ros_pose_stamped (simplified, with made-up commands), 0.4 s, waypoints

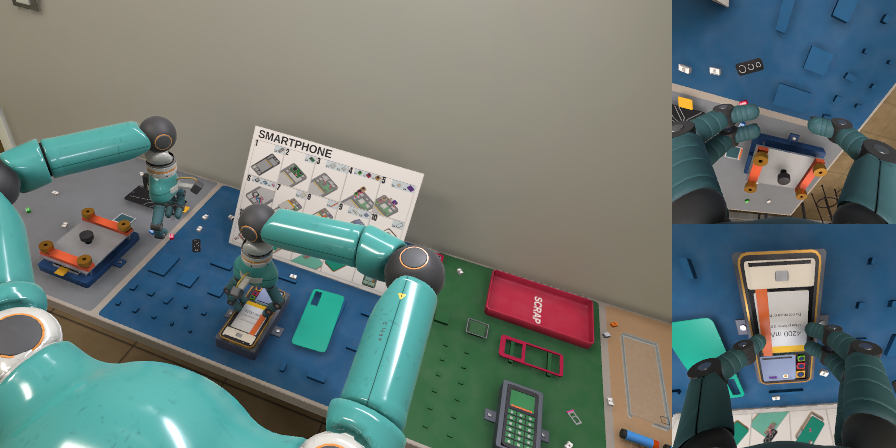R 447 62 54, -2 4 -100, 0 100 4, 42, tips 0 -29 144, 12 31 146, -12 31 146. L 537 323 109, -4 1 -100, -96 -27 4, 47, tips 0 33 130, 12 -32 131, -12 -32 131. Base. Camera -161 -262 881, 73 20 -65, 34 -94 9
right_pose: {position: {x: 0.4466, y: 0.0620, z: 0.0538}, orientation: {x: 0.002, y: -1.000, z: -0.022, w: 0.008}}
right_gripper: {position: 0.0423}
right_thumb: {thumb_x: 0.0000, thumb_y: -0.0288, thumb_z: 0.1439}
right_index: {index_x: 0.0115, index_y: 0.0306, index_z: 0.1460}
right_middle: {middle_x: -0.0115, middle_y: 0.0307, middle_z: 0.1458}
left_pose: {position: {x: 0.5371, y: 0.3227, z: 0.1088}, orientation: {x: 0.796, y: -0.605, z: -0.019, w: 0.011}}
left_gripper: {position: 0.0474}
left_thumb: {thumb_x: 0.0000, thumb_y: 0.0327, thumb_z: 0.1300}
left_index: {index_x: 0.0115, index_y: -0.0317, index_z: 0.1307}
left_middle: {middle_x: -0.0115, middle_y: -0.0318, middle_z: 0.1309}
base: {forward: 0.0000, left: 0.0000, turn_left: 0.000}

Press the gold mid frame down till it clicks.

right_pose: {position: {x: 0.4461, y: 0.0627, z: 0.0515}, orientation: {x: 0.002, y: -1.000, z: -0.021, w: 0.008}}
right_gripper: {position: 0.0326}
right_thumb: {thumb_x: 0.0000, thumb_y: -0.0238, thumb_z: 0.1447}
right_index: {index_x: 0.0115, index_y: 0.0243, index_z: 0.1467}
right_middle: {middle_x: -0.0115, middle_y: 0.0245, middle_z: 0.1464}
left_pose: {position: {x: 0.5369, y: 0.3232, z: 0.1086}, orientation: {x: 0.795, y: -0.606, z: -0.019, w: 0.010}}
left_gripper: {position: 0.0476}
left_thumb: {thumb_x: 0.0000, thumb_y: 0.0327, thumb_z: 0.1299}
left_index: {index_x: 0.0115, index_y: -0.0321, index_z: 0.1312}
left_middle: {middle_x: -0.0115, middle_y: -0.0316, middle_z: 0.1308}
base: {forward: 0.0000, left: -0.0001, turn_left: 0.000}
